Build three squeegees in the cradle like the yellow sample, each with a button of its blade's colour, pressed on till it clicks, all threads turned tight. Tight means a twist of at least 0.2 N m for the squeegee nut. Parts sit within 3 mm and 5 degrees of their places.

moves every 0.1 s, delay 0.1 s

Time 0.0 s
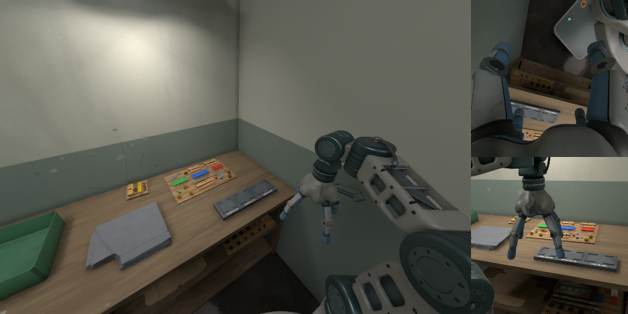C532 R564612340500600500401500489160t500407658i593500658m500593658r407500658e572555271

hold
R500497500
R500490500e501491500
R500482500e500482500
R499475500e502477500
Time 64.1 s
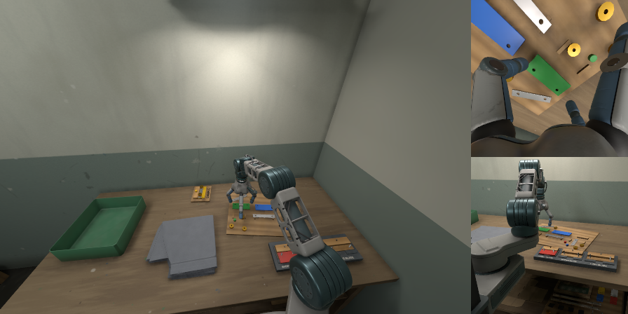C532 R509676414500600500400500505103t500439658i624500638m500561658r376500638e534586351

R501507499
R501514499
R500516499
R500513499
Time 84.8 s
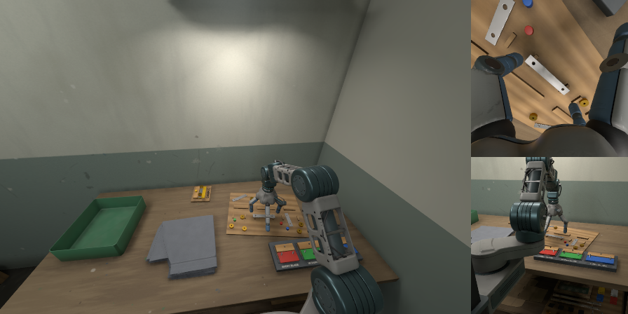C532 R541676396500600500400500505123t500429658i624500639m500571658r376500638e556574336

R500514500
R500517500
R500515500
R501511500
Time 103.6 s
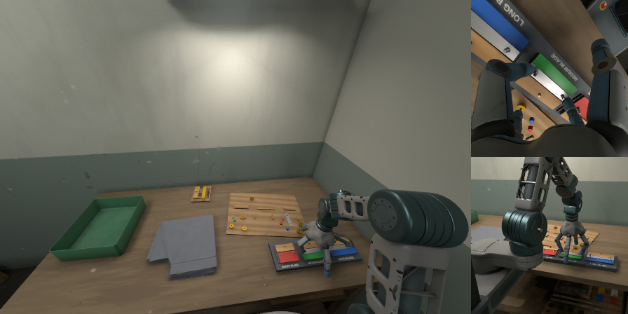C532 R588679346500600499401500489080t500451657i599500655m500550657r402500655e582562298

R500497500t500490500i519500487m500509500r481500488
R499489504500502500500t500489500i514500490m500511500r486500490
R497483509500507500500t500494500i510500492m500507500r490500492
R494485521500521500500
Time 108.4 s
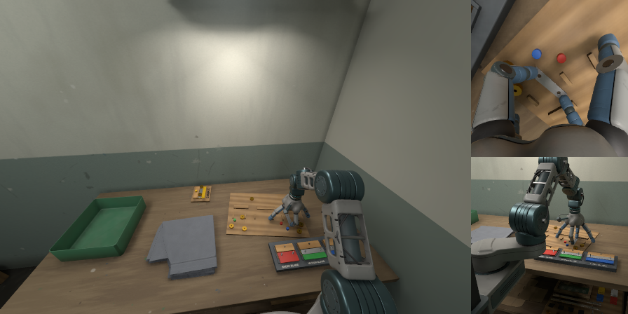C532 R575683392500600500493500600054t500463656i605500652m500536656r395500652e573575333

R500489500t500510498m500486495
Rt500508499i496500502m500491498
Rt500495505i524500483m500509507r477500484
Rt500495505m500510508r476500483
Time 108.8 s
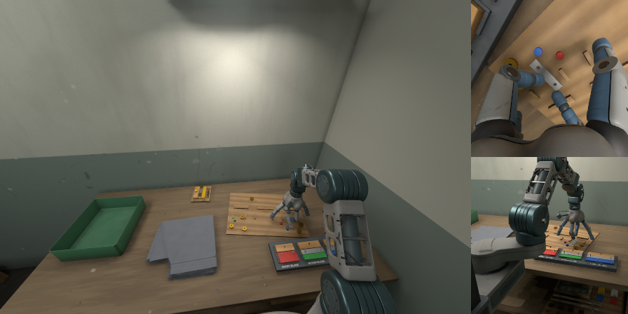C532 R575680392500600500493500600020t500477652i600500655m500517650r400500655e573574332

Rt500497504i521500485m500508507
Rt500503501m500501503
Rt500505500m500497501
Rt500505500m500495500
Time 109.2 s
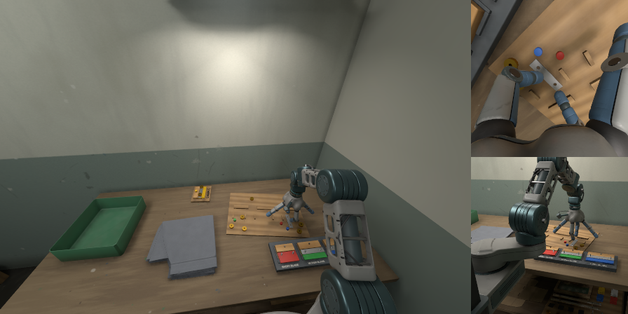C532 R575680392500600500493500600033t500474657i624500638m500526658r377500638e573574332

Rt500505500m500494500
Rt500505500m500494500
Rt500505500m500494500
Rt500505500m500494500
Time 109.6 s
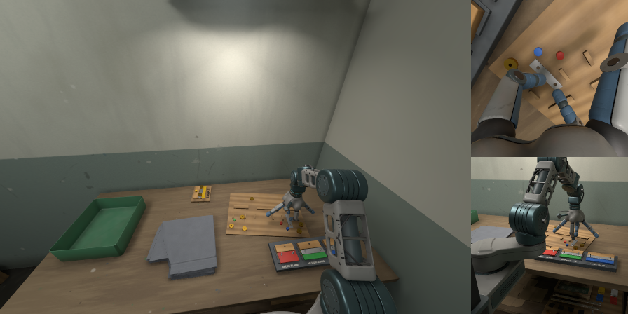C532 R575680392500600500493500600020t500480657i624500638m500519658r376500638e573574332

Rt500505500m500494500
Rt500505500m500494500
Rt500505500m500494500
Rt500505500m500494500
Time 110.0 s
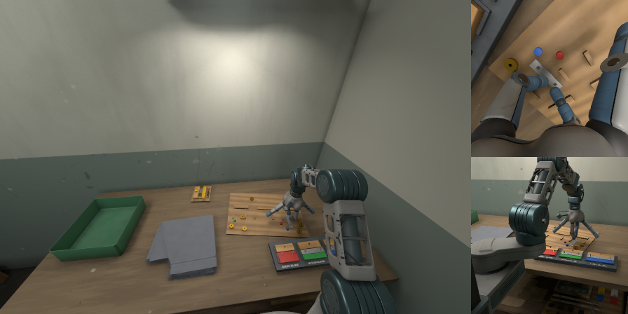C532 R575680392500600500493500600007t500486658i624500638m500513658r376500638e573574332

Rt500501500m500499500
R500498497502501499500t500485500m500516500
R500496492506503497500t500478499m500529499
R500496492506503497500t500468500m500537499
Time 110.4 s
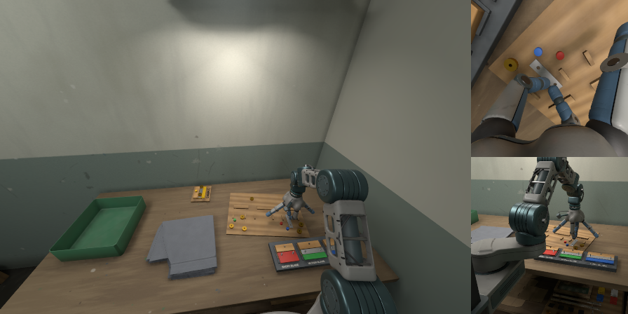C532 R575680391501600502495498600016t500481658i624500638m500516658r376500638e572572329

R500498496503502498500t500474500
hold
hold
Rm500502500
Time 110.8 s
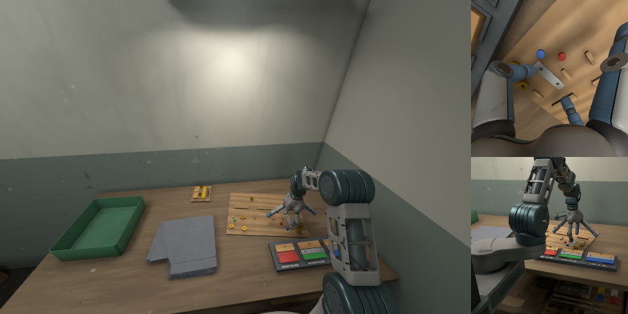C532 R575679389504600506497494600075t500453658i624500638m500547657r376500638e572571327

R500502501499500501500t500498500m500503500
R500508501497500502500
R500513501495501503500
R499514500496501502500
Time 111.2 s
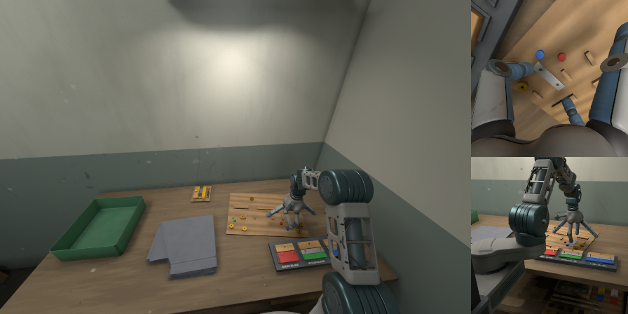C532 R575681390502600503497497600082t500450658i624500638m500550657r376500638e572573331

R499512501497501502500
R500509500
R501506500500500500500
hold
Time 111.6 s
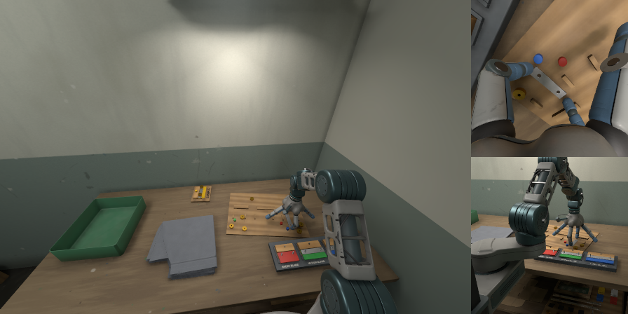C532 R575686390500600499499501600082t500449658i624500638m500551657r376500638e573576334

hold
R500500500
hold
Rt500503500m500498500
Rt500505500m500495500
Rt500505500
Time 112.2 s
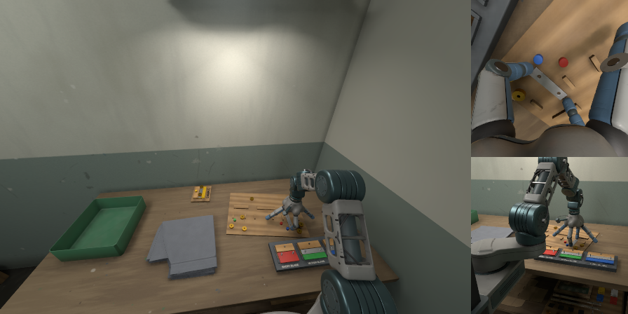C532 R575686390500600500499500600081t500451658i624500638m500550657r376500638e573575334

Rt500505500m500495500
Rt500501500m500499500
Rt500506499i498500501m500491499r503500502
Rt500507498i496500503m500490498r504500504
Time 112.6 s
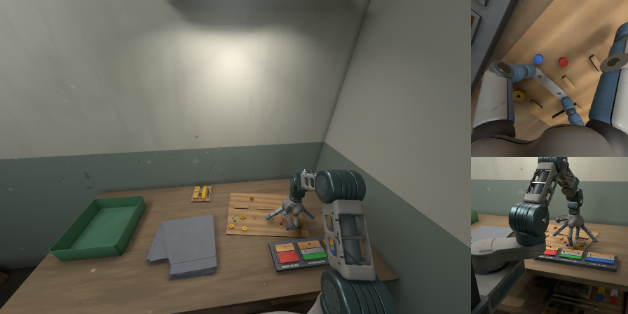C532 R575686390500600500499500600073t500455658i624500638m500547657r376500638e573575334

Rt500508498i494500505m500489498r505500504
Rt500507499i494500505m500490498r505500504
Rt500507499i495500504m500489498r507500505
Rt500508498i494500505m500488497r506500505
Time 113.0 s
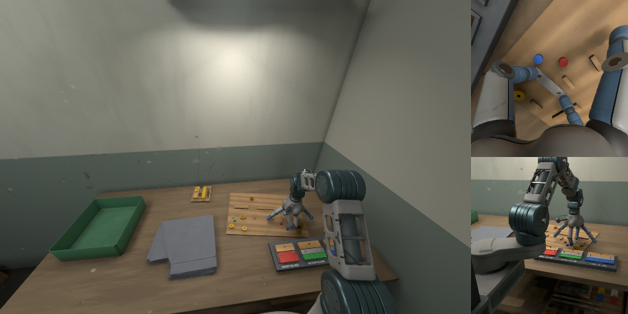C532 R575686390500600500499500600062t500460657i618500643m500541657r382500643e573575334

Rt500509497i493500505m500486496r505500504
Ri493500505m500485496r506500504
R500500500t500511497i493500505m500484495r507500505
Ri493500505m500482495r507500505
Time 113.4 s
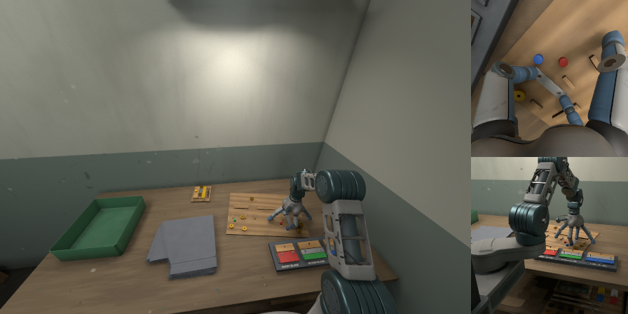C532 R575686390500600500499500600062t500460657i610500649m500541657r390500649e573575334

R500496500t500512497i494500504m500481494r507500504
R500490500
R500486500t500514496m500479493r504500502
R500486500i498500501m500478493r505500503
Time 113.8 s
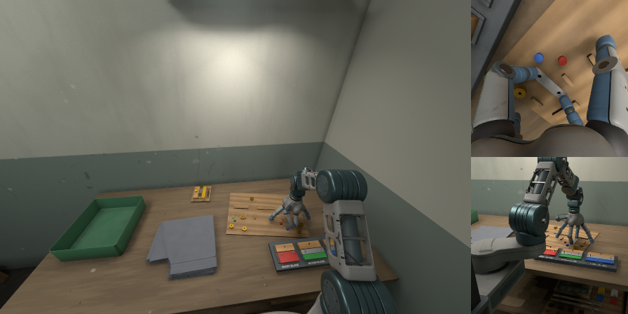C532 R575682390500600500499500600062t500460657i604500653m500541657r397500653e573574332

R500490500
Ri498500501r505500502
Ri497500501r502500501
hold
Ri497500501r501500500
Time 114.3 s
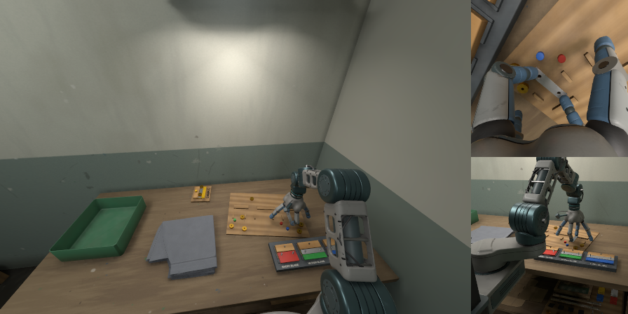C532 R575680390500600500499500600062t500460657i601500654m500541657r402500655e573573331

R500497500i496500502
R499488498
R497481492500505500500
R492482478500518500500
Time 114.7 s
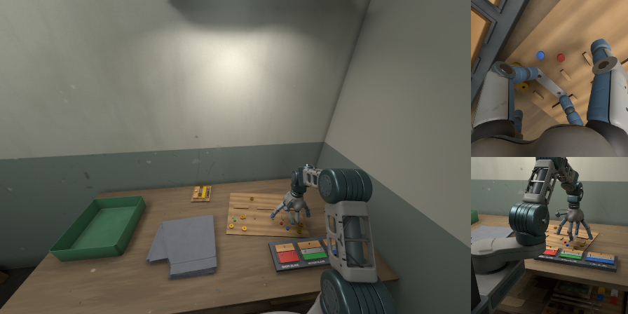C532 R575677389500600500499500600062t500460657i598500656m500541657r403500656e572572330

R488488467500531500500
R486494462500538500500
R486497461499539501500
R486499460499539501500
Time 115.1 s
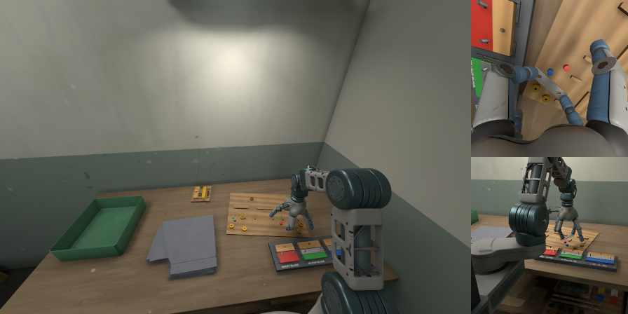C532 R570672375501600500544499590062t500460657i597500656m500541657r403500656e571564319

R486500460499539500500e499489471
R486500461499539500500
R487500461500539501500
R486501461500539501500
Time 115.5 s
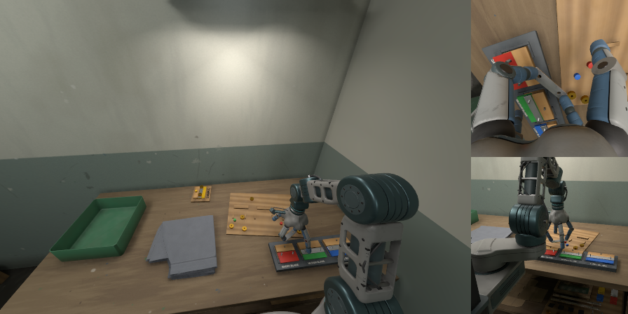C532 R563672356500600500589500545062t500460657i597500656m500541657r403500656e570558304

R487503463499535500500
R489504470499522500500e502498481
R492504479499510501500e504500486
R497502489
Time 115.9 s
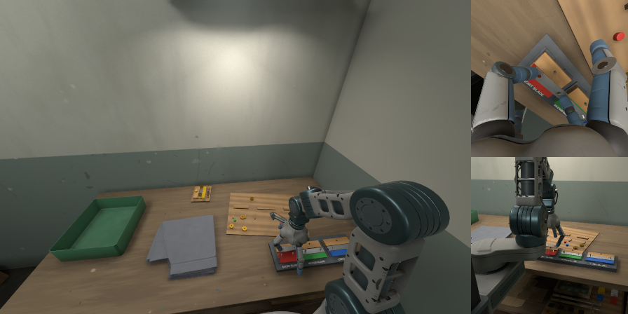C532 R558674344500600500599500512062t500460657i597500656m500541657r403500656e570556295

hold
hold
hold
R500501500501499498500
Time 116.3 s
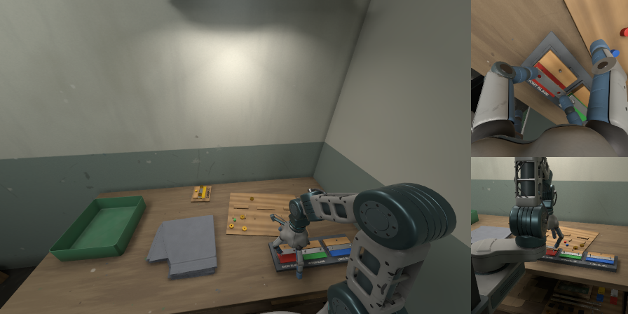C532 R558674343499600500599501511062t500460657i597500656m500541657r403500656e570556295

R499503500501499497500
R499504500
R500505500
R500506500e501503502
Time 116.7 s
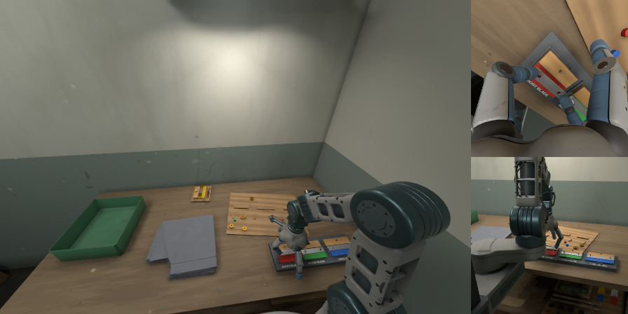C532 R558675343502600501599498512062t500460657i597500656m500541657r403500656e569556296

R500506500e502505501
R500507499
R500508500
R500507500
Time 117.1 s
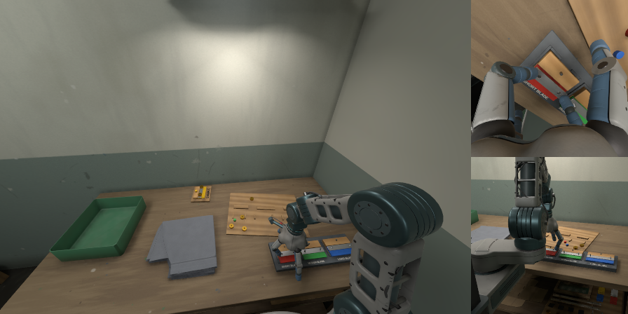C532 R558679343502600500599498512062t500460657i597500656m500541657r403500656e569558298

R500505500501500500500
hold
hold
hold
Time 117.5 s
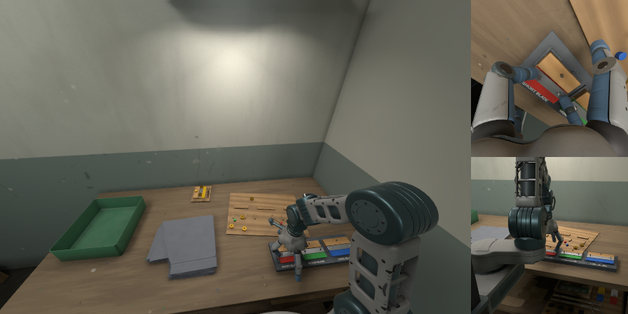C532 R558679343501600501599498512062t500460656i597500656m500542657r403500656e569558298

R500497500
R500492500
R500488500
R500488500
